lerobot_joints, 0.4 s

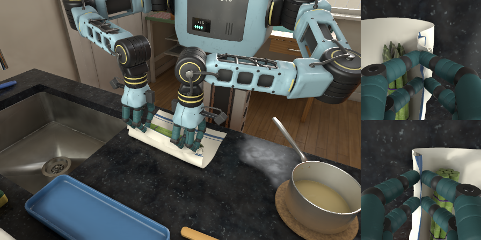R joints 85 33 -95 106 83 -83 -105, 432 -83 58, 1 -1 -100, -100 2 -1, 0, tips 19 -9 131, 19 7 131, -19 6 132, -19 -9 132. L joints 70 32 -79 103 73 -94 -112, 441 81 57, 0 0 -100, 100 -3 0, 0, tips 19 3 129, 19 -6 131, -19 -3 130, -19 11 130. Torso joints 765. Base. Camera 881 293 485, -71 -39 -58, -48 88 1
{"right_j1.pos": 84.7, "right_j2.pos": 33.1, "right_j3.pos": -95.4, "right_j4.pos": 105.7, "right_j5.pos": 82.9, "right_j6.pos": -83.5, "right_j7.pos": -105.4, "right_grip.pos": 0, "right_thumb_x.pos": 18.6, "right_thumb_y.pos": -8.6, "right_thumb_z.pos": 131.4, "right_index_x.pos": 18.6, "right_index_y.pos": 6.6, "right_index_z.pos": 131.2, "right_middle_x.pos": -18.6, "right_middle_y.pos": 5.9, "right_middle_z.pos": 132.1, "right_ring_x.pos": -18.6, "right_ring_y.pos": -8.6, "right_ring_z.pos": 131.7, "left_j1.pos": 70.0, "left_j2.pos": 31.6, "left_j3.pos": -78.8, "left_j4.pos": 103.4, "left_j5.pos": 73.2, "left_j6.pos": -94.2, "left_j7.pos": -112.5, "left_grip.pos": 0, "left_thumb_x.pos": 18.5, "left_thumb_y.pos": 3.1, "left_thumb_z.pos": 129.2, "left_index_x.pos": 18.6, "left_index_y.pos": -5.6, "left_index_z.pos": 130.6, "left_middle_x.pos": -18.6, "left_middle_y.pos": -3.0, "left_middle_z.pos": 130.4, "left_ring_x.pos": -18.6, "left_ring_y.pos": 10.8, "left_ring_z.pos": 129.8, "t1.pos": 765.2, "forward.pos": 0.0, "left.pos": 0.0, "turn_left.pos": 0.0}

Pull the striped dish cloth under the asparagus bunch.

{"right_j1.pos": 85.0, "right_j2.pos": 35.6, "right_j3.pos": -97.0, "right_j4.pos": 115.8, "right_j5.pos": 81.8, "right_j6.pos": -83.3, "right_j7.pos": -97.8, "right_grip.pos": 0, "right_thumb_x.pos": 18.6, "right_thumb_y.pos": 24.4, "right_thumb_z.pos": 107.4, "right_index_x.pos": 18.6, "right_index_y.pos": -37.7, "right_index_z.pos": 90.5, "right_middle_x.pos": -18.6, "right_middle_y.pos": -38.6, "right_middle_z.pos": 89.4, "right_ring_x.pos": -18.6, "right_ring_y.pos": 35.9, "right_ring_z.pos": 91.1, "left_j1.pos": 68.0, "left_j2.pos": 35.1, "left_j3.pos": -79.2, "left_j4.pos": 113.9, "left_j5.pos": 72.6, "left_j6.pos": -95.3, "left_j7.pos": -105.7, "left_grip.pos": 0, "left_thumb_x.pos": 18.5, "left_thumb_y.pos": -25.7, "left_thumb_z.pos": 107.7, "left_index_x.pos": 18.6, "left_index_y.pos": 36.9, "left_index_z.pos": 90.9, "left_middle_x.pos": -18.6, "left_middle_y.pos": 37.5, "left_middle_z.pos": 91.5, "left_ring_x.pos": -18.6, "left_ring_y.pos": -30.5, "left_ring_z.pos": 95.3, "t1.pos": 764.9, "forward.pos": 0.0, "left.pos": 0.1, "turn_left.pos": 0.0}
